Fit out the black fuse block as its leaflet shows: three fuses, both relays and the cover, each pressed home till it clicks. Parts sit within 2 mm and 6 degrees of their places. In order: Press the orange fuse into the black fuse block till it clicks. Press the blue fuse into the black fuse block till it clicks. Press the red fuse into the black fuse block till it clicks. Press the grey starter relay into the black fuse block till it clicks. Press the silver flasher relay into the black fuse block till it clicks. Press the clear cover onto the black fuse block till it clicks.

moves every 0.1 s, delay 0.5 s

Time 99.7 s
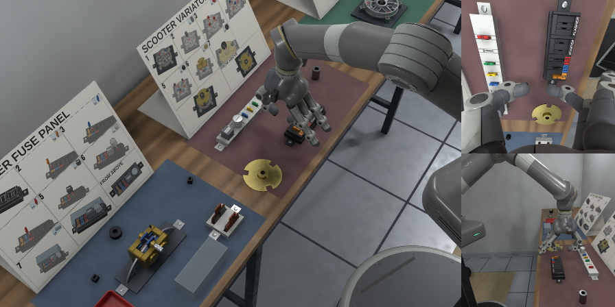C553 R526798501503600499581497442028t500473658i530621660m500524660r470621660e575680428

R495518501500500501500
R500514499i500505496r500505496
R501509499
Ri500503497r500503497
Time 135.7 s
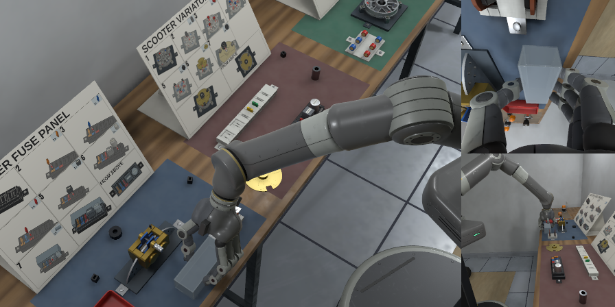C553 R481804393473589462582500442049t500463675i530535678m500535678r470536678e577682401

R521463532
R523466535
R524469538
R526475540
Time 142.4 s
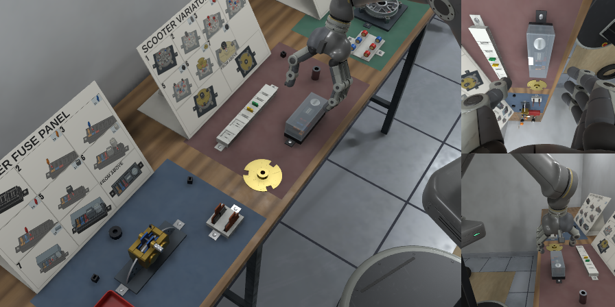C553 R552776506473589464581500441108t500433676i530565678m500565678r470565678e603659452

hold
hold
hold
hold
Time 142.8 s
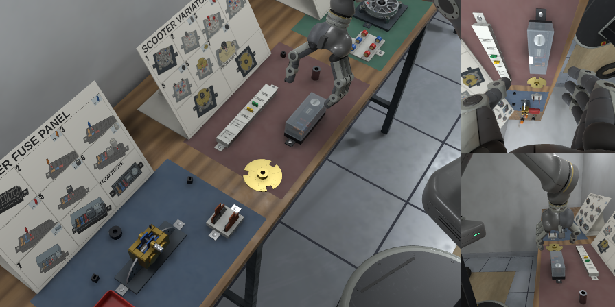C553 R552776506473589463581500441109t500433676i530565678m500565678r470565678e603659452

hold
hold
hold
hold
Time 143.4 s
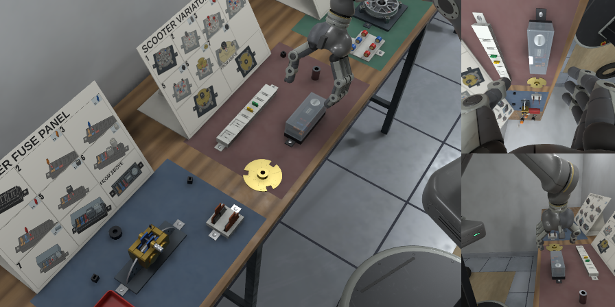C553 R552776506473589463581500441109t500433676i530565678m500565678r470565678e603659452

done
